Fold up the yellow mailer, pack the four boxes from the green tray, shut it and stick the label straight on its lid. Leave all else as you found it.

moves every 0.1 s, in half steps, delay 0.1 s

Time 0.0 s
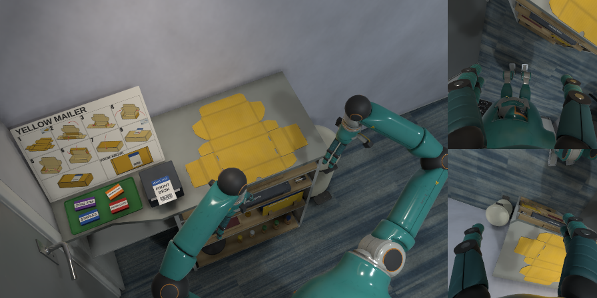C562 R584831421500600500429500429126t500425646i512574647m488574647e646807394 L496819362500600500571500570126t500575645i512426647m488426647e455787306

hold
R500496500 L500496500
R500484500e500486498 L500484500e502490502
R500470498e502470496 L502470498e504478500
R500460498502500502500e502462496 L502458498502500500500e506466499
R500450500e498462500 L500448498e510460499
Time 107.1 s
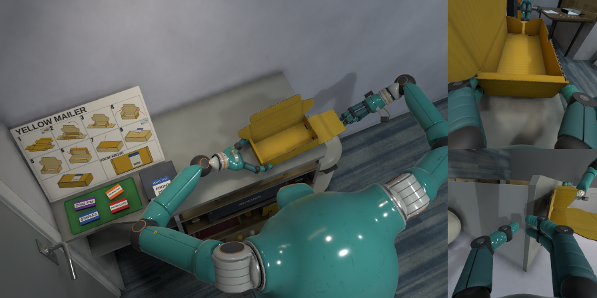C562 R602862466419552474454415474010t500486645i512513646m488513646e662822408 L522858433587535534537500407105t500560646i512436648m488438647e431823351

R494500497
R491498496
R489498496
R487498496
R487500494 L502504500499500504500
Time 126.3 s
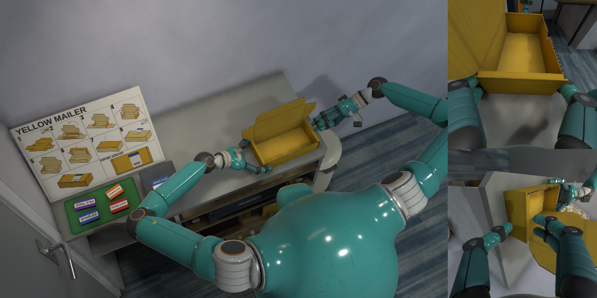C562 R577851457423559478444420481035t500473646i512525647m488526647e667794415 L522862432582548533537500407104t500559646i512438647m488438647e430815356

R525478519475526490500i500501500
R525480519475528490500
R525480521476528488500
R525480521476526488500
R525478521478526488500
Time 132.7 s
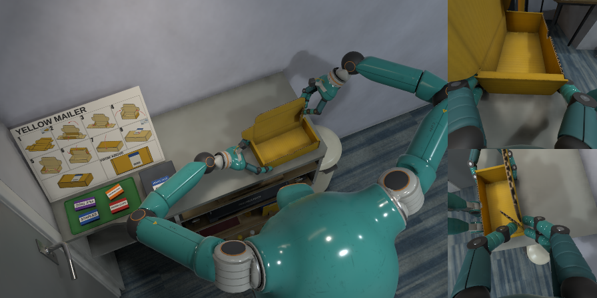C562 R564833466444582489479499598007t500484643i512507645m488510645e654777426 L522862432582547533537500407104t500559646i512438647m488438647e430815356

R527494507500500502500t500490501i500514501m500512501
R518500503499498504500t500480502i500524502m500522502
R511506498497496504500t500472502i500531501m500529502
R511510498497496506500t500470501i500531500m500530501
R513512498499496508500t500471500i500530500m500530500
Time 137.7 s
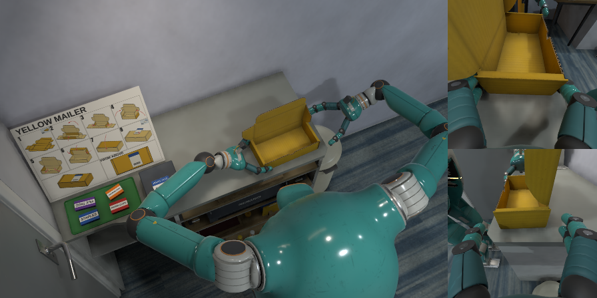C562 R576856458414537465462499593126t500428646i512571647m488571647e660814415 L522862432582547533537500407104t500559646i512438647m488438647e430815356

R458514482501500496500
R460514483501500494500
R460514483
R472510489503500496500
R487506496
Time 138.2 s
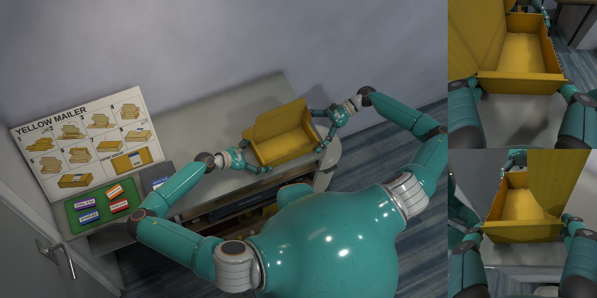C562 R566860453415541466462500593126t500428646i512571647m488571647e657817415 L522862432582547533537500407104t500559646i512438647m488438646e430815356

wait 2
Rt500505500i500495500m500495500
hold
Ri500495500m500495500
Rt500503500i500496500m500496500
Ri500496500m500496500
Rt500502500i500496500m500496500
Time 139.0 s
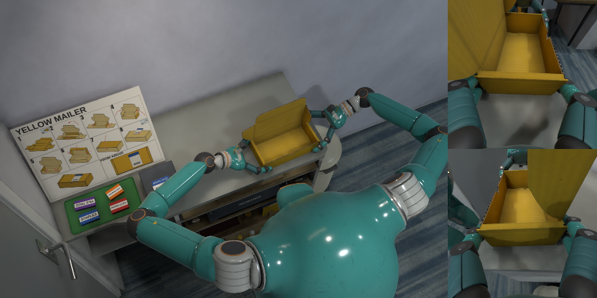C562 R565860453415541466462499593111t500434646i512563647m488562647e657817416 L522862432582547533537500407104t500559646i512438647m488438646e430815356

Rt500503500i500496500m500496500
Rt500498500i500496500m500501500
Rt500503501i500498501m500497501
Rt500515502i500490502m500488502
Rt500528502i500482502m500480502
Rt500529501i500477501m500477501
Ri500475501m500475501
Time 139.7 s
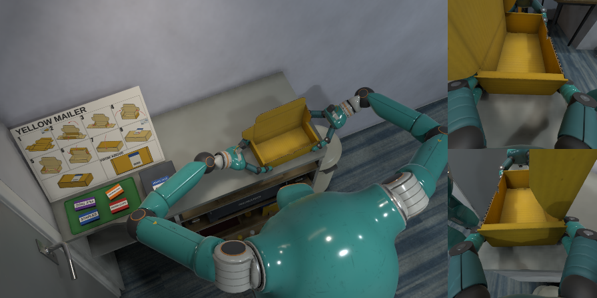C562 R565860453415541466463499593104t500439646i512560647m488561647e657817415 L522862432582547533537500407106t500560646i512437647m488437647e430815356

Rm500474501
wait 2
Lt500486501i500511502m500511502
Lt500499500i500500501m500500501
Lt500501500i500499500m500498500
Lt500503500i500498500m500498500
Lt500503500i500497500m500497500
Lt500509500i500492500m500493500
Lt500510501i500491500m500492500
Lt500509500i500495500m500495500
hold
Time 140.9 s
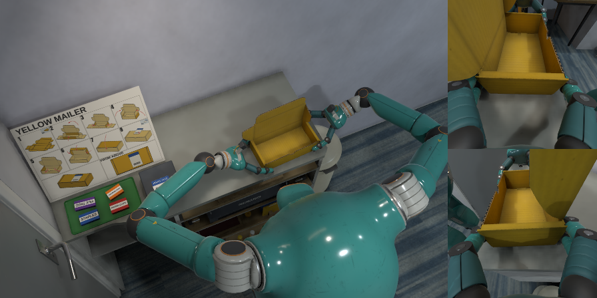C562 R565860453415541466462499593104t500439646i512560647m488561647e657817416 L522862432582547533537500407126t500572646i512426647m488428646e430815356

Li500501500
R500502500
R500506500 L498498500
R500508500
hold
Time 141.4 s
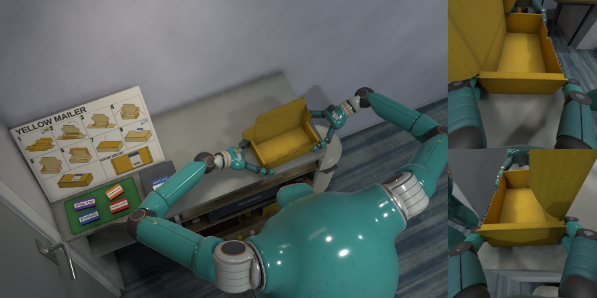C562 R565861453415541466462499593104t500439646i512560647m488560647e657818415 L522862432582547533537500407126t500574646i512427647m488427646e430815356

hold
L498500500
L487492496
L468480488
L454472482
L447470480503502505500
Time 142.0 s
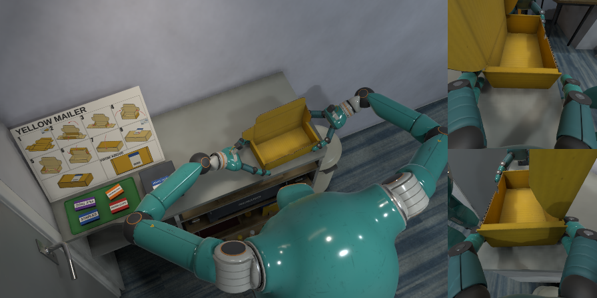C562 R565861453415541466462499593104t500439646i512560647m488560647e657818416 L516858430582548533537500407126t500574646i512427647m488427646e426813351

L441464475506506509500
L434456470513512517500e465446459
L440456471516516523500e469438466
L456460474515518527500
L471464479513520529500
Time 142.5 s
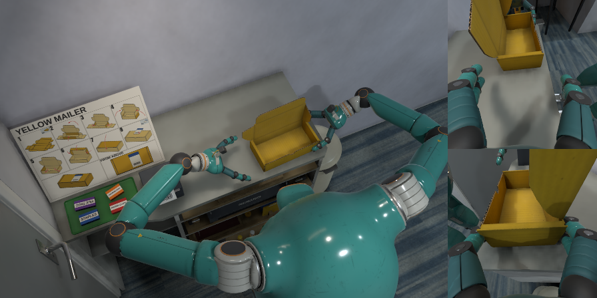C562 R565861453415541466462499593104t500439646i512560647m488560647e657818416 L500848422576557530526516405126t500574646i512427647m488427646e418799342

L479470482511522528500
L483472483511522528500
L485474483513522529500
L485474483513522529500
L482474485511524528500
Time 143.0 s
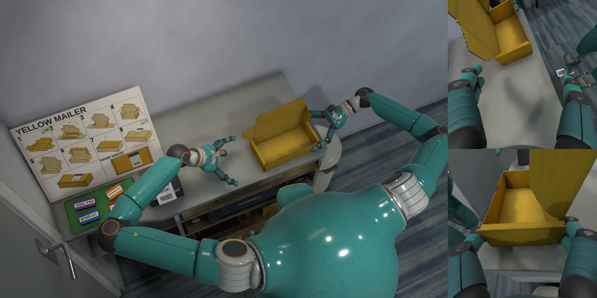C562 R565861453415541466462499593104t500439646i512560647m488560647e657818416 L495841417564573524500531405126t500574646i512427647m488427646e417788341

L478476484512524526500t500492500i500508500m500509500
L477480484512524526500t500488500i500512500m500512500
L471482483512526526500t500489500i500511500m500511500
L465484482512526524500t500492500i500511500m500511500
L460488483512528522500t500494500i500511500m500511500
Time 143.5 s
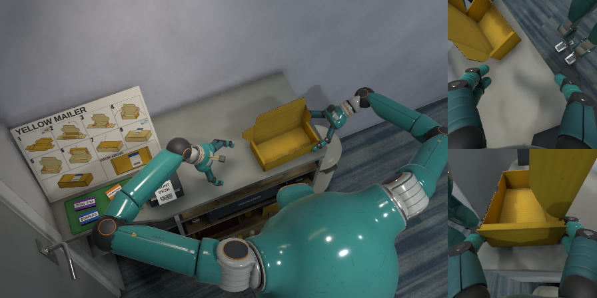C562 R565861453415541466462499593104t500439646i512560647m488560647e657818416 L487836412549585520469538413104t500562646i512441647m488441647e416781339

L454494482510528522500t500494500i500504500m500504500
L450494483508528522500t500494500i500504500m500504500
L450494483510530522500t500497500i500500499m500501500
L450496485510530522500t500498500i500507500m500507500
L450496483510528522500t500500499i500502500m500502500e498478475
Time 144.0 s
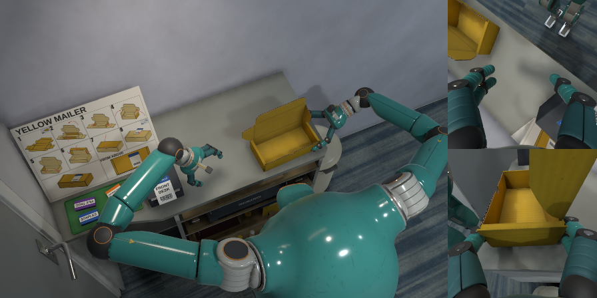C562 R565861453415541466462499593104t500439646i512560647m488560647e657818416 L474834407536592517439537429089t500555646i512448646m488449647e415777333

L448496483508528522500t500499499i500502500
L449494481510530522500t500488500i500508500m500508500
L445496480510530522500t500497500i500499500m500499500
L439494479510528524500i500498500
L427494475508526524500
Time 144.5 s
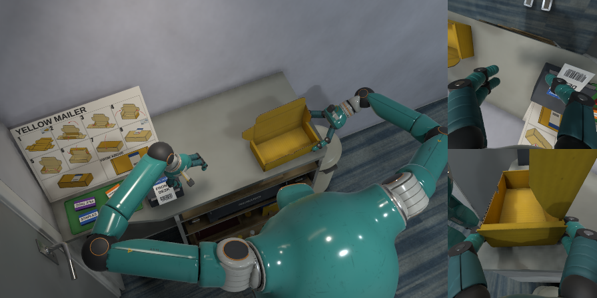C562 R565861453415541466462499593104t500439646i512560647m488560647e657818416 L459833401521596518416527452081t500550646i512451647m488451647e415772323

L414494470506524523500
L404494467504518523500t500501500
L401492464500510520500
L401494462499504516500
L399494464498500514500
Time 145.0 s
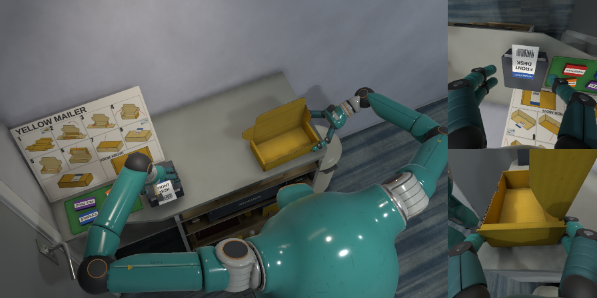C562 R565861453415541466462499593104t500439646i512560647m488560647e657818416 L430831391504598519407511466084t500551646i512450647m488450647e416766308

L399494464496498513500
L402494466496496513500
L416496471498496514500
L433496476498498510500
L458498484499500506500
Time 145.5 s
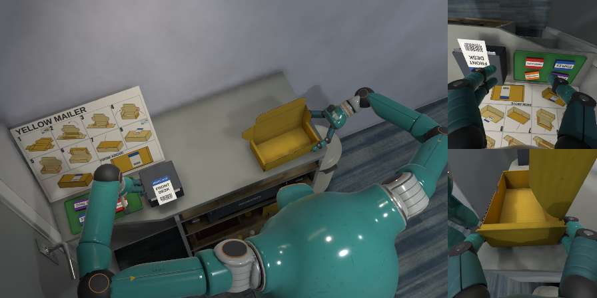C562 R565861453415541466462499593104t500439646i512560647m488560647e657818416 L408830383494599516407501463084t500551646i512450647m488450647e419762300

L483498495
hold
L500500502
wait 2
E502500
E519500
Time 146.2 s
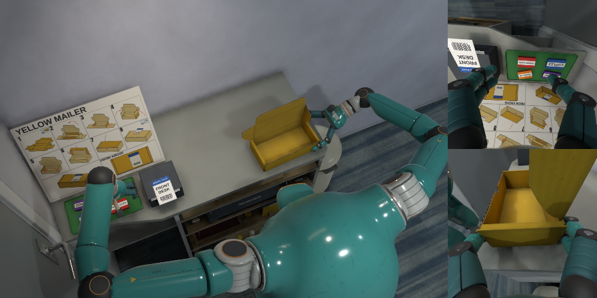C562 R565861453415541466462499593104t500439646i512560647m488560647e657818416 L407830382493599516407500464084t500551646i512450647m488450647e419762299

E549500
L500500500 E579500
E597500
E594500
E570500
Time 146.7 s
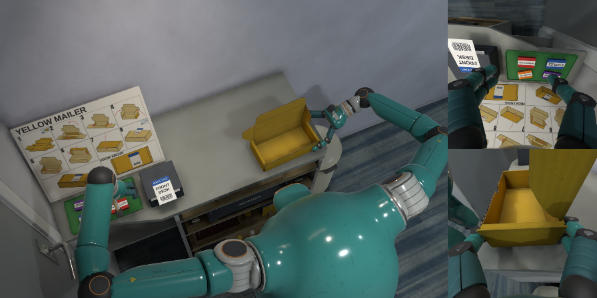C562 R565861453415541466462499593104t500439646i512560647m488560647e657818416 L407830382493599516407500464084t500551646i512450647m488450647e419762299

hold
hold
hold
hold
hold
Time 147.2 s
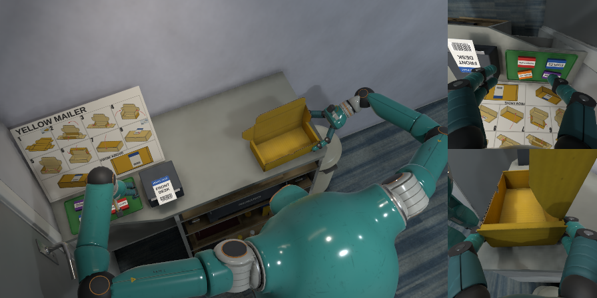C562 R565861453415541466462499593104t500439646i512560647m488560647e657818416 L407830382493599516407500464084t500551646i512450647m488450647e419762299

hold
L496502502t500499500i500501500
L476510506500502500500m500501500
L454520511500504500500
L434530513500506500500
L422534516499508502500
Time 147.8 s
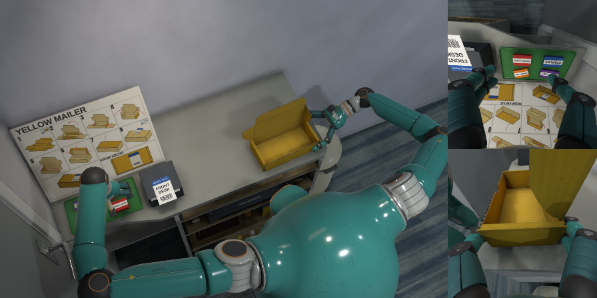C562 R565861453415541466462499593104t500439646i512560647m488560647e657818416 L398833384494599516406500466083t500551646i512450647m488450647e418765303

L418536518499508502500e488524539
L416536516502508501500
L421532517502508501500
R501508498 L426530514499508502500
L443524512
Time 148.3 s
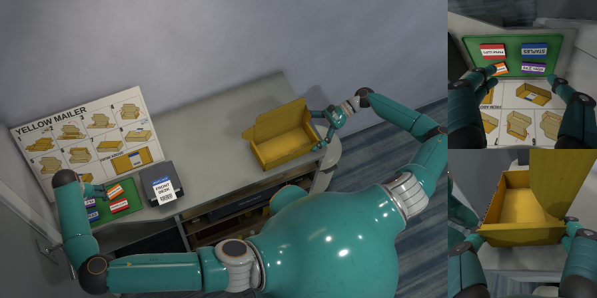C562 R565861453415541466462499593104t500439646i512560647m488560647e657818416 L376843388496599516403500474083t500551646i512451647m488450647e415773314

L458518510502504501500
L478510505
L493504502
hold
hold
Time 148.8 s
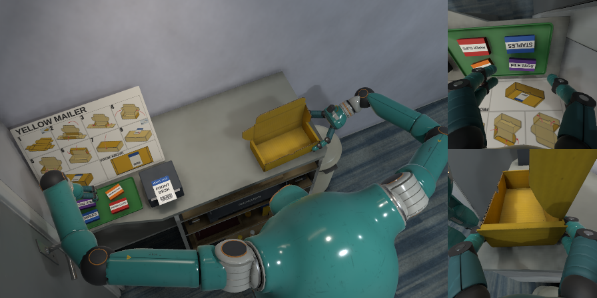C562 R565861453415541466462499593104t500439646i512560647m488560647e657818416 L371845389496598517403500476083t500551646i512451647m488450647e414776318

L496522507
L494544513
L496554515
Rt500527501m500476501 L496548515
L497542510
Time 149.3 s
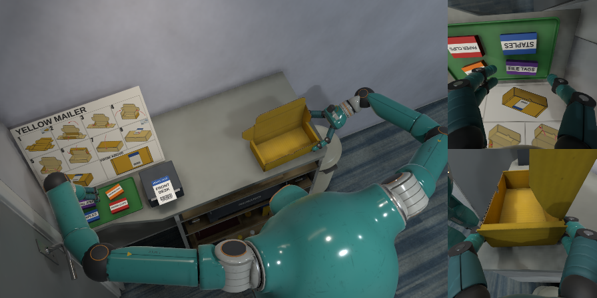C562 R565861453415541466462499593104t500439646i512560647m488560647e657818416 L370855392496599517403500476083t500551646i512451647m488450647e414781322

L499536507
L499532504
L499530504
L499518502
hold
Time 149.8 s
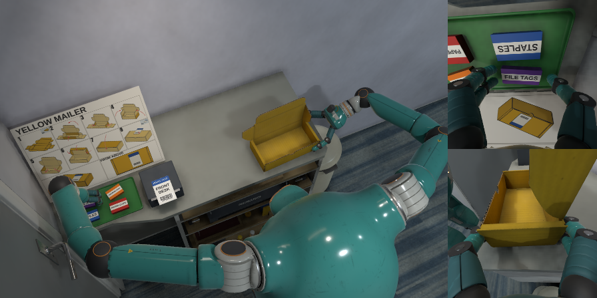C562 R565861453415541466462499593104t500439646i512560647m488560647e657818416 L369863393496598517403500476083t500551646i512451647m488450647e414786325

hold
Lt500496500i500504500m500504500
Li500505500
Lt500496500i500505500m500504500
Li500505500m500505500
Lt500498500i500505500
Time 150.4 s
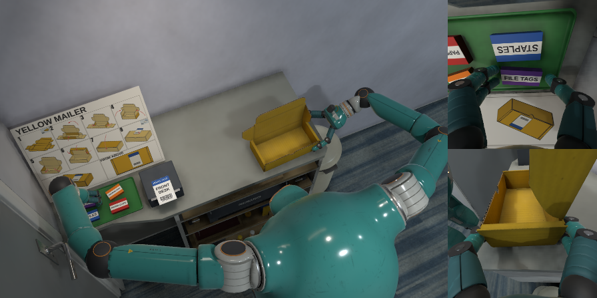C562 R565861453415541466462499593104t500439646i512560647m488560647e657818416 L369863393496598517403500476075t500547646i512455647m488454647e414786324

Lt500498500i500505500m500505500
Lt500497500i500505500m500505500
Lt500496500i500505500m500505500
Lt500495500i500505500m500505500
Lt500501500i500499500m500505500
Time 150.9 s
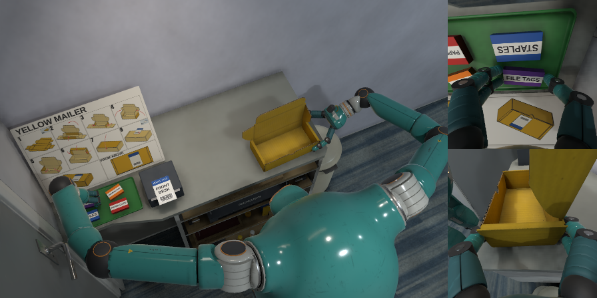C562 R565861453415541466462499593104t500439646i512560647m488560647e657818416 L369863393496598517403500476066t500545646i512461647m488462647e414786324

Lt500499500i500501500m500501500
Lt500496500i500503500m500502500
Lt500492499i500505499m500503499
hold
Li500505499m500504499
Li500506500m500504500
Lt500495500
L500498500t500494500i500506500m500505500
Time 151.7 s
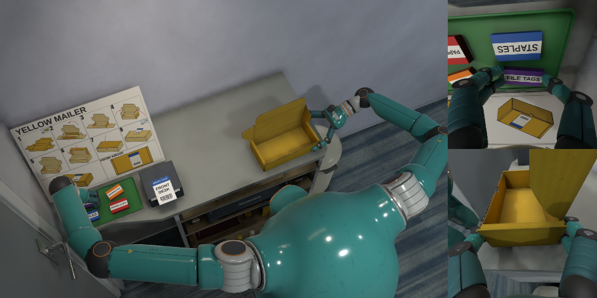C562 R565861453415541466462499593104t500439646i512560647m488560647e657818416 L369863393495598517403499476060t500541645i512463646m488464646e414785324

L501474498i500506499
R498508499 L505444497500498500500t500495500i500506500m500505500
R479508493 L518422494t500494499i500506499m500505499
R459508490 L536422494498498499500t500492499i500507499m500505499e504450467
R447508485 L564440498498498499500t500491499i500509499m500505499e505454463
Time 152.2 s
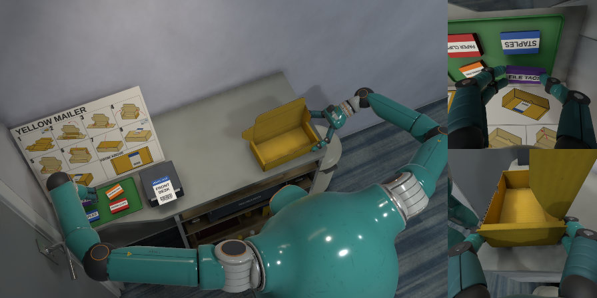C562 R561861452415541466462499593104t500439646i512560647m488560647e656819416 L374848392495598517403499474052t500537645i512466647m488470646e414777319

R446508484 L588462503e505464463
R446508484 L603478505500498500500e506468468
R446506484500502500500 L607484506
R445506485 L609488507500498497500
R445506485 L610490505500498497500
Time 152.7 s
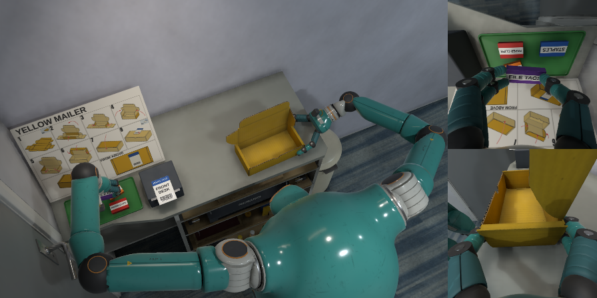C562 R549861449415540467463499593104t500439646i512560647m488560647e650822419 L397841393494598517404498473052t500537645i512466647m488470646e415769311

R445506485e474506515 L609490507
R446506484 L607490508500498497500
R447506485 L608492514
R447506485500502500500 L607496518498498499500
R449506486 L607500524498496499500
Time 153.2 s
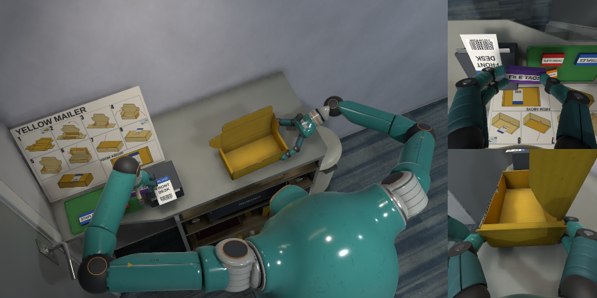C562 R535861446415540467464499593104t500439646i512560647m488560647e643824423 L427839395494598517404499471052t500537645i512466647m488470646e415769315

R456506487 L605504530
R474506491 L604506534501496498500e503520578
L604508537501496498500e508520587
L604508537498496499500
L604510537498496499500
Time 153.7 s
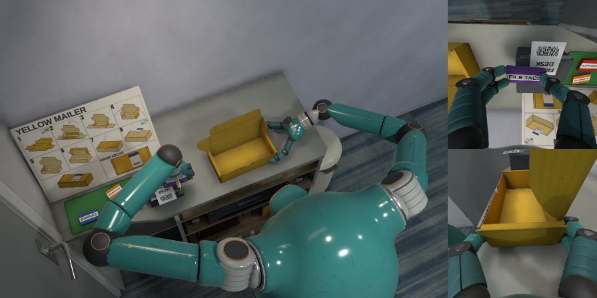C562 R527861444414540468464499593104t500439646i512560647m488560647e639825424 L455840404494598516405499468052t500537645i512466647m488470646e416775337

L602506537
L602508537500496500500
L602510540
L601512542501498498500e559516598
L599510546501498498500e565512590
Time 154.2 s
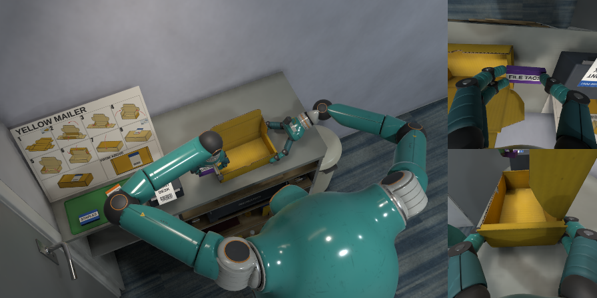C562 R527861444414540468464499593104t500439646i512560647m488560647e639825424 L483842415493599516407499464052t500537645i512466647m488470646e428782364

L597512546
L588520544500498500500
L573532540
L545546530
L517558520
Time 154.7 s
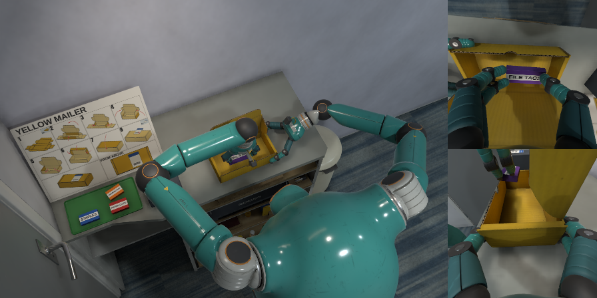C562 R527861444414540467464499593104t500439646i512560647m488560647e639825424 L506848426493599515407499463052t500537645i512466647m488470646e445788382

L496560520
L489550529
L485534537
L484518538
L487514528
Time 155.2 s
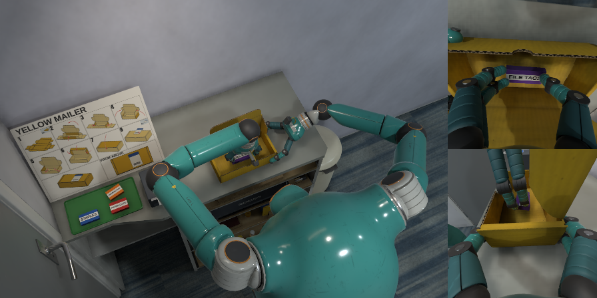C562 R527861444414540468464499593104t500439646i512560647m488560647e639825424 L504860434493599516407499463052t500537645i512466647m488470646e447794383

L495516512
L500512503t500495499i500504499m500499500
Lt500504500i500493500m500491501
Lt500510500i500487500m500484500
Lt500511500i500486500m500485500
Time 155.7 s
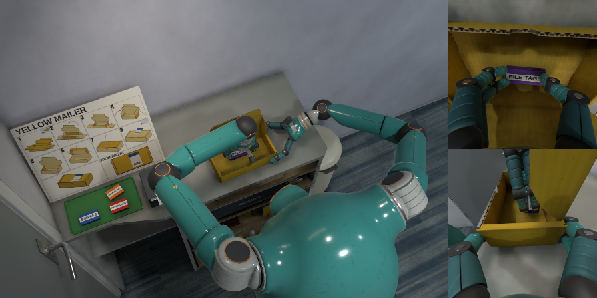C562 R527861444414540468464499593104t500439646i512560647m488560647e639825424 L503862437493598516407499463059t500539645i512462647m488463647e448795383

Lt500511501i500491500
Lt500510500m500496500
Lt500508500i500499500
hold
Lt500501500
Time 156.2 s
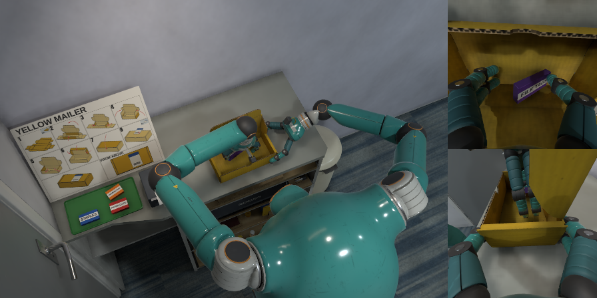C562 R527861444414540468464499593104t500439646i512560647m488560647e639825424 L503863436493599516407499463081t500552645i512454647m488454647e448795383

Lt500499501
Lt500498501
L500496500t500497501
L501476496t500496500
L506450487t500496500
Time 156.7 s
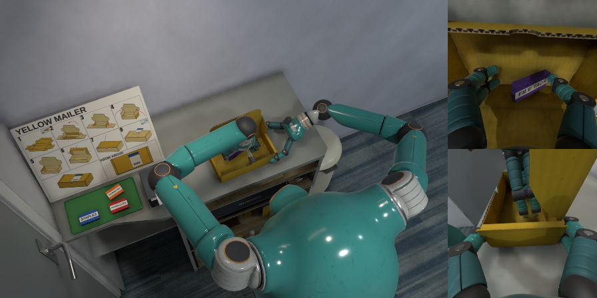C562 R527861444414540468464499593104t500439646i512560647m488560647e639825424 L503862436493599516407499463079t500550646i512454647m488454647e447794383

L513432469e488456498
L510428454
L488436443
L456448440
L428468443
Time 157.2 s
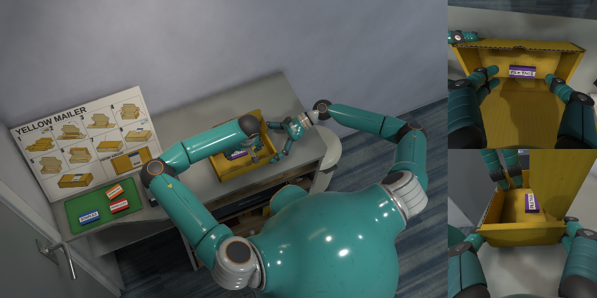C562 R527861444414540468464499593104t500439646i512560647m488560647e639825424 L501844424493598516407499463076t500547646i512454647m488454647e440784378

L410484449
L403492454
L402494458
L401494460
L401494462
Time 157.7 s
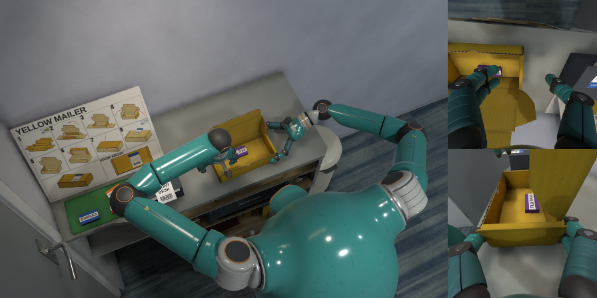C562 R527861444414540468464499593104t500439646i512560647m488560647e639825424 L478841412493598516407500463076t500547646i512454647m488454647e422780354

L400496464e462472401
L400496464
L398496463
L400496464500502500500
L399496465
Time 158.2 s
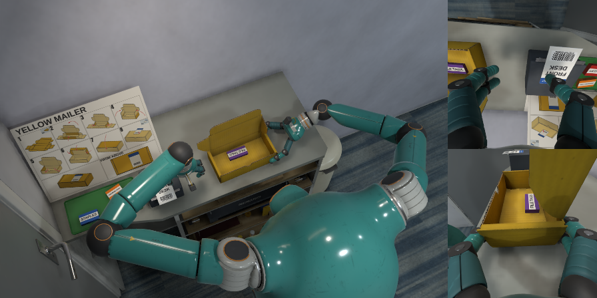C562 R527861444414540468464499593104t500439646i512560647m488560647e639825424 L451839402493599516407500463076t500547646i512454647m488454647e415773327

L397498464
L399500465
L400504467
L399508468
L396510469
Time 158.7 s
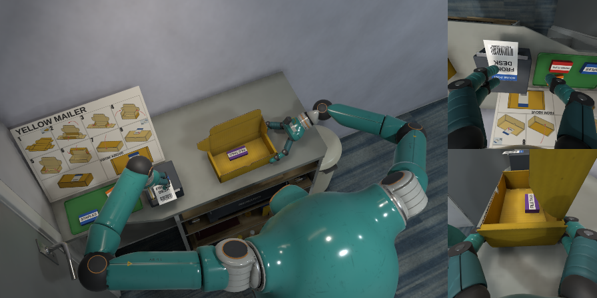C562 R527861444414540468464499593104t500439646i512560647m488560647e639825424 L421840391494599516407500464076t500547646i512454647m488454647e416768309

L398510470500500503500
L398512470
L398512470
L398512470
L401514470
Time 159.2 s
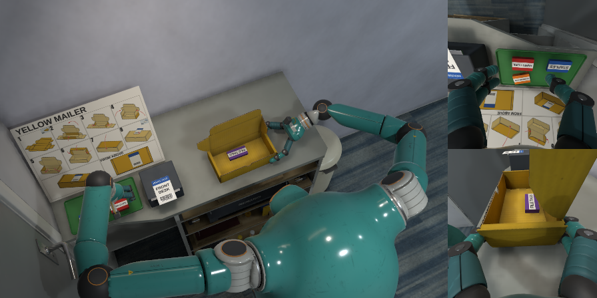C562 R527861444414540468464499593104t500439646i512560647m488560647e639825424 L396842384493599516407500464076t500547646i512454647m488454647e417767304

L406512472
L425510477
L446506484
L471504491
hold
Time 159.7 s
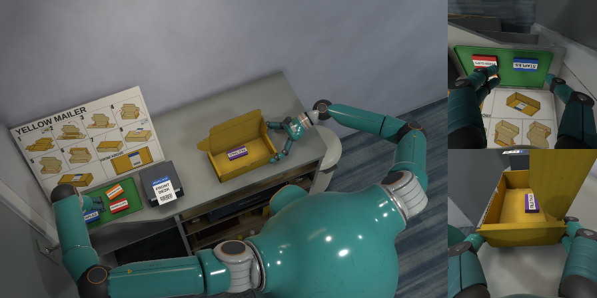C562 R527861444414540468464499593104t500439646i512560647m488560647e639825424 L376845377494599516407500464076t500547646i512454647m488454647e416769305

hold
hold
L498522506e498502512
L495542512
L494550516
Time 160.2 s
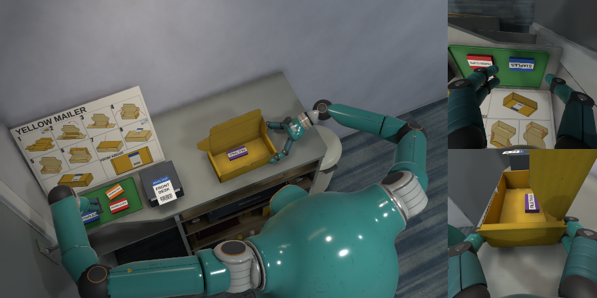C562 R527861444414540468464499593104t500439646i512560647m488560647e639825424 L376848378493598516407499464076t500547646i512454647m488454647e416770307

L495550512
L496542507
L498534506
L499532504
L499530504
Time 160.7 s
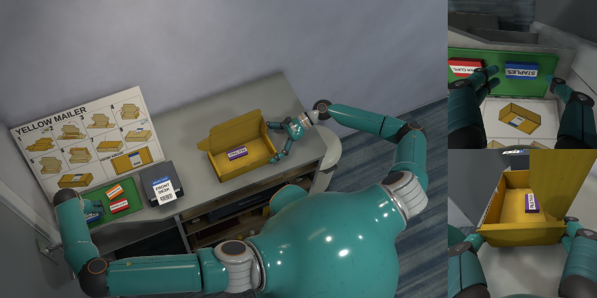C562 R527861444414540468464499593104t500439646i512560647m488560647e639825424 L375859381493598516407499464076t500547646i512454647m488454647e414776311

L497518503
hold
hold
Lt500497500i500504500m500504500
Li500505500m500505500
Lt500497500i500505500m500505500
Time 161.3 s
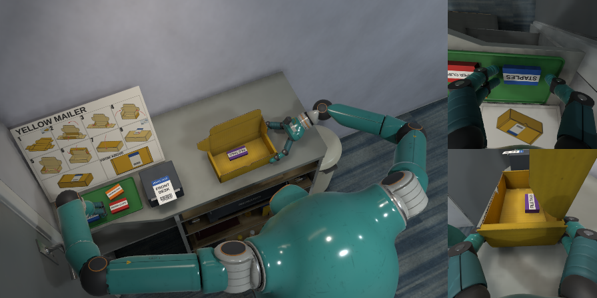C562 R527861444414540468464499593104t500439646i512560647m488560647e639825424 L375863381493598516407499464073t500546646i512455647m488455647e414777312

Lt500497500i500505500m500505500
Lt500496500i500505500m500505500
L500500500t500496500i500505500m500505500
Lt500496500i500505500m500505500
Lt500495500i500505500m500505500
